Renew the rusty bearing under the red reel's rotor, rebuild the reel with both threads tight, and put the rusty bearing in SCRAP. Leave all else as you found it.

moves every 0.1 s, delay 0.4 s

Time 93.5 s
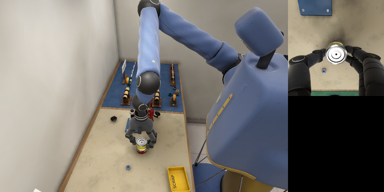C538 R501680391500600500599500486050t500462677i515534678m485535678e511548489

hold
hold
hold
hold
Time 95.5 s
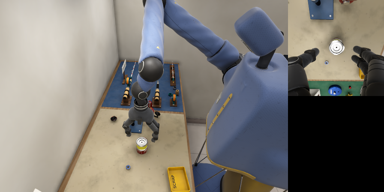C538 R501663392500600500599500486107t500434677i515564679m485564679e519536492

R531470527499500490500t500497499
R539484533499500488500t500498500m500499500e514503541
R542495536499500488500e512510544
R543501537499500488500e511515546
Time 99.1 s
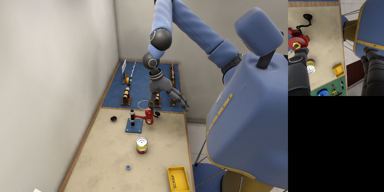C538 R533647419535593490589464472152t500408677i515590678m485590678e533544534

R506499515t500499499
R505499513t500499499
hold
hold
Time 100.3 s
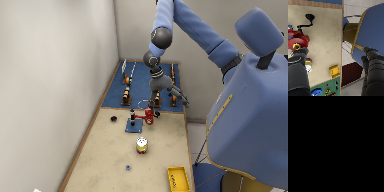C538 R536647424535593489591464480152t500409677i515590678m485590678e537545540

R508498491
hold
R502499498
hold
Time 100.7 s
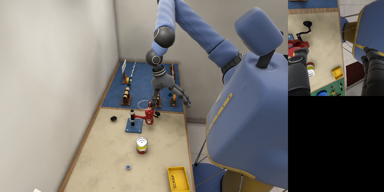C538 R538646425534593489589464472152t500408677i515590678m485590678e538544540

hold
R488499490
R478500485
R488500500
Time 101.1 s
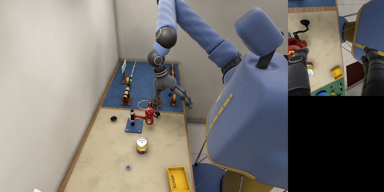C538 R539646423534593489589464472152t500408677i515590678m485590678e537544539

R505499517
R515499510t500496498e510500513
R515499491t500495497
R498499482t500498499
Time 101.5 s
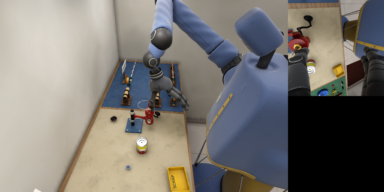C538 R533646421535593490589464472152t500412678i515590678m485590678e535544536

R482499487
R489499506
R505499521t500501500
R517500512t500498499e510501514
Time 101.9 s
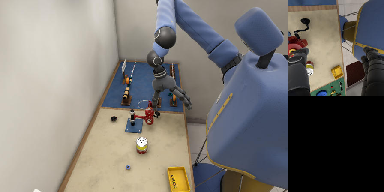C538 R538646421534593489589465472152t500408676i515590678m485590678e536544538

R515499492t500494498
R498499482t500498499
R482499487
R489500507
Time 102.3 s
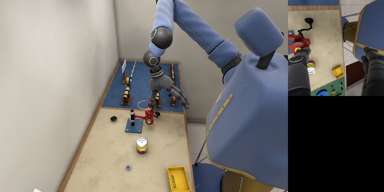C538 R536646424534593489589464473152t500411678i515590678m485590678e536544539

R505499521
R517499512t500497499e510501514
R515499492t500493498e499500498
R498500482t500498499e491499487
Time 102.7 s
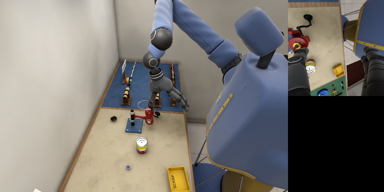C538 R533646420534593489589464473152t500411677i515590678m485590678e535544536

R482500487
R489499507t500501500
R505498521
R516499511
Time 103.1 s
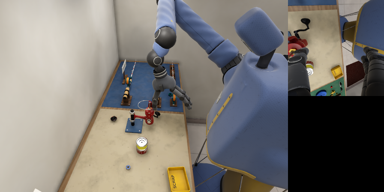C538 R538646421534594489589465473152t500407676i515590678m485590678e536544538

R514499491t500494498
R498500482
R482500488t500499500e493498489
R490499507t500501500e506499507
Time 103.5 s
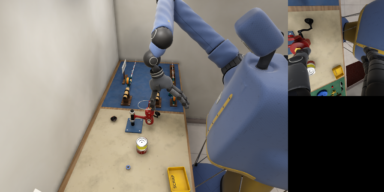C538 R536646424534593490589464473152t500411678i515590678m485590678e537544538

R506498520t500501500e515501522
R516499512e509502514
R514499492t500494498e497502498
R498500482t500498499e490500487
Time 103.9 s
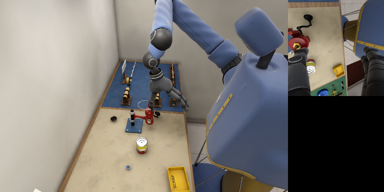C538 R533647420534593490589464472152t500408677i515590678m485590678e534544535

R483499487e492499489
R490499507e504501507
R505499521e515503522
R516500511t500497499e509503514
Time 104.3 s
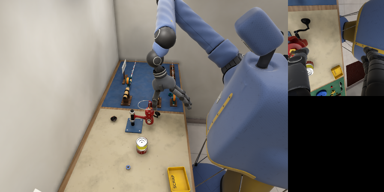C538 R538646421534593489589464472152t500408677i515590678m485590678e536544538

R514500492t500494498e497502498
R498499483e490500488
R482499487e492500490
R490499506t500501500e504501507
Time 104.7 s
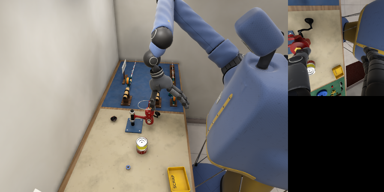C538 R537646424534593489589464473152t500409677i515590678m485590678e537544539

R506499521e515502522
R517499512e510502514
R515499492t500494498e497502498
R498500482t500498499e490500487
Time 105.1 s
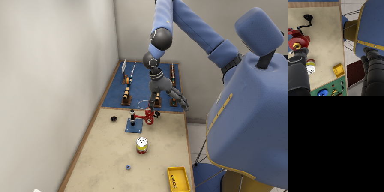C538 R533646420535593489589464473152t500410678i515590678m485590678e535544536

R481500487
R489499507
R506498521
R517499512
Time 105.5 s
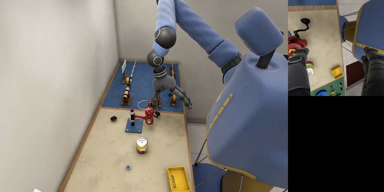C538 R538646421534593489589465473152t500408677i515590678m485590678e536544538

R514499492t500494498
R497500482e491498487
R482500487t500499500
R490499506t500501500
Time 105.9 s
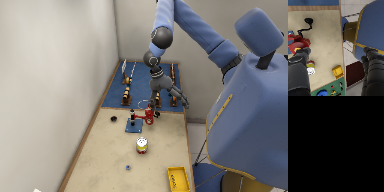C538 R537646424534593489589464473152t500410677i515590678m485590678e537544539

R506499521
R517499512
R515499492t500494498
R497500482
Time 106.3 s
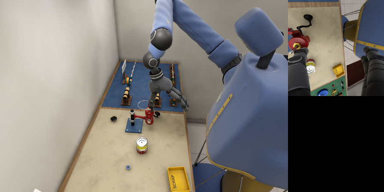C538 R533646420535593489589464473152t500410678i515590678m485590678e535543536

R482500488t500499500e493497489
R490499507e506498507
R506498520t500501500e515502522
R516499512e509503514
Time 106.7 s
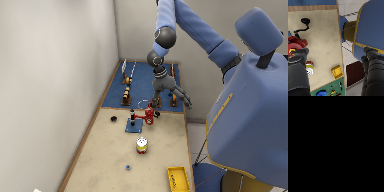C538 R538646421534594489589465473152t500408677i515590678m485590678e536544538

R515500492t500495498e497501498
R498500482
R482499487t500499500
R489499507
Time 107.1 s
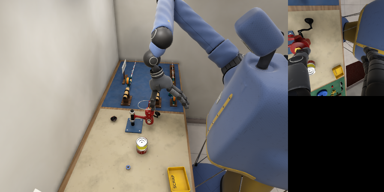C538 R537646424534593489589464473152t500410677i515590678m485590678e537544539

R505499521t500501500
R517500512
R515499492t500494497e498500497
R498499482t500498499e492497486
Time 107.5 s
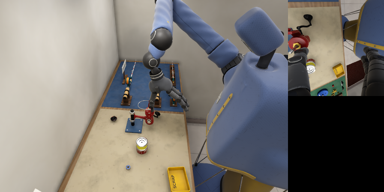C538 R533646420534593490589464472152t500408677i515590678m485590678e534543534

R482499487
R489500506
R505499521
R517500512
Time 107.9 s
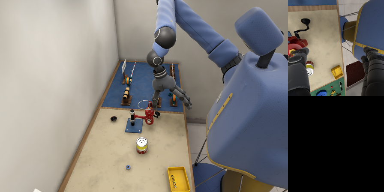C538 R537646420534594489589465472152t500408676i515590678m485590678e535543536

R515499492t500493498
R498499482t500498499
R482499487e493497489
R489500507t500501500e506499507
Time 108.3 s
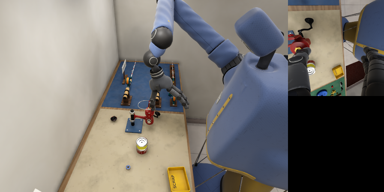C538 R536646424534593490590464473152t500411678i515590678m485590678e537543538

R505499521e515502522
R516500510e508503513
R516500489t500493497e496501496
R510500484t500498499e493501492
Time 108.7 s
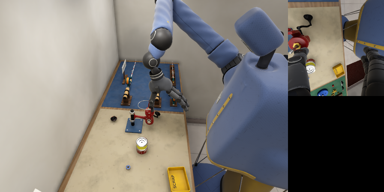C538 R533646420534593490589464472152t500408676i515590678m485590678e534543534

hold
R502499498
hold
hold
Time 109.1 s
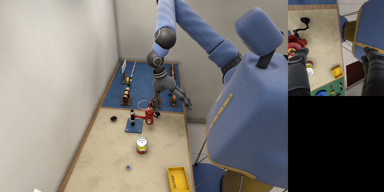C538 R539647421534593489589465472152t500408676i515590678m485590678e536543537

hold
R488499496
R479499497
R489499510
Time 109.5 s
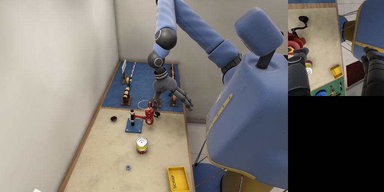C538 R539646420534593489589464472152t500408676i515590678m485590678e535543536

R505499520
R515500510
R514499491t500494498e498499498
R498499482t500498499e491497487
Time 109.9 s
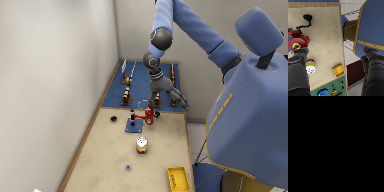C538 R533646421535593489589464472152t500412678i515590678m485590678e535543536

R482499487e492499489
R489500506t500501500e504502507
R505499521e515502522
R517499512t500497499e510502514
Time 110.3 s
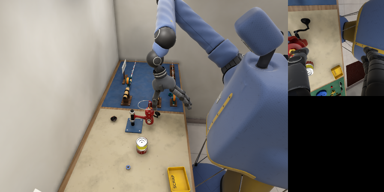C538 R537646420534594489589465472152t500407676i515590678m485590678e535543536

R515499492t500493498e498502499
R498500483e490501488
R482499488t500499500e491500489
R489499506t500501500e504501507
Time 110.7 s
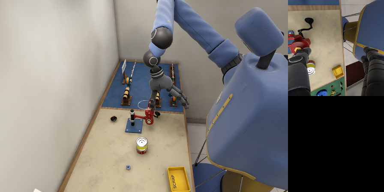C538 R536646424534593490590464474152t500412678i515590678m485590678e537543538

R505499520e515502521
R516500511t500496498e509503514
R515500491t500494497e497501498
R498500482t500498499
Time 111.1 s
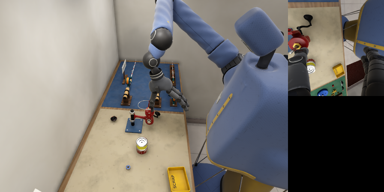C538 R533646420535593490589464473152t500412678i515590678m485590678e535543536

R482499488
R490499507
R506499521
R516499512
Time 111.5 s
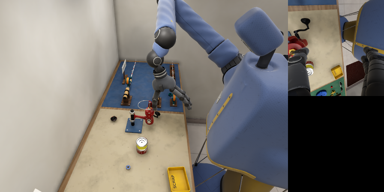C538 R537646420534594489589465472152t500408676i515590678m485590678e535543536

R514499492t500494498
R498500482t500498499
R482499487e493498489
R490499506t500501500e506498506
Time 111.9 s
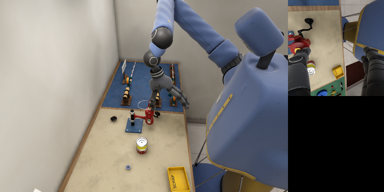C538 R536646424534593489589464473152t500411678i515590678m485590678e537543538

R506499521e516501521
R516500512t500497499e509503514
R514499492t500494498e497502499
R498500482e490500488
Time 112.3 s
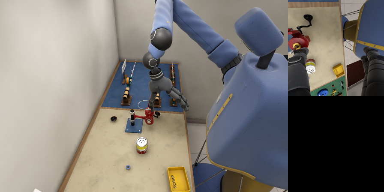C538 R533646420534593490589464472152t500408676i515590678m485590678e534543534

R483500487
R490499507t500501500
R505498521t500501500
R516499512
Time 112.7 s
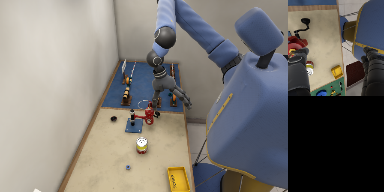C538 R538646421534593489589464472152t500408677i515590678m485590678e537543538

R515500492t500493497
R498500482t500498499
R482499487e493497489
R489499507e506498506
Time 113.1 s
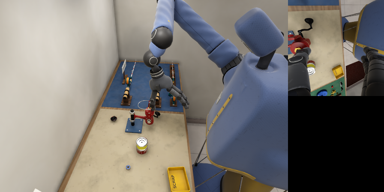C538 R536646424534593489589464473152t500411678i515590678m485590678e537543538

R505499521e515501522
R517500512e509503514
R515499492t500493498e497502499
R498499483t500498499e490501488
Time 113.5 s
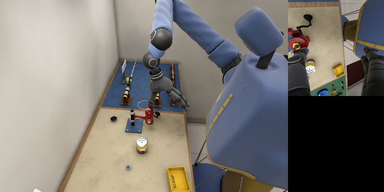C538 R533646420534593489589464473152t500411678i515590678m485590678e535543536

R482499488e492500490
R489500506t500501500e504501506
R505499520e515502521
R517500512t500496499e509503515
